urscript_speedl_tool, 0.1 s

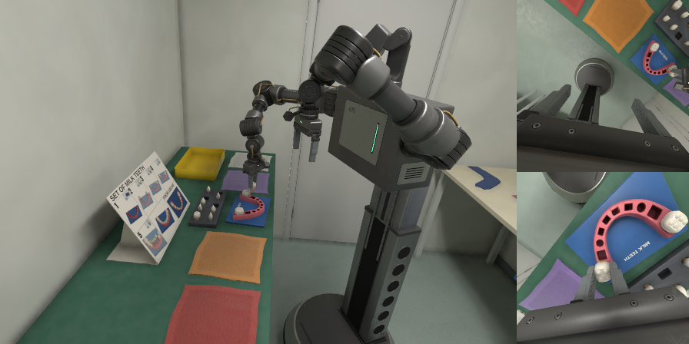R 11 680 1301, 0 100 0, -59 0 -81, 25. L 177 375 978, 0 100 0, -33 0 94, 110. Base. Camera 1588, 2 43 90, 100 -6 0

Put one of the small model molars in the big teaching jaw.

speedl(in_tool([0.001, 0.003, 0.070, 0.00, 0.00, 0.00]), a=5) # right
rq_move(255) # right
speedl(in_tool([0.000, 0.000, 0.000, 0.00, 0.00, 0.00]), a=5) # left
rq_move(0) # left
set_base([0.000, 0.000, 0.00])
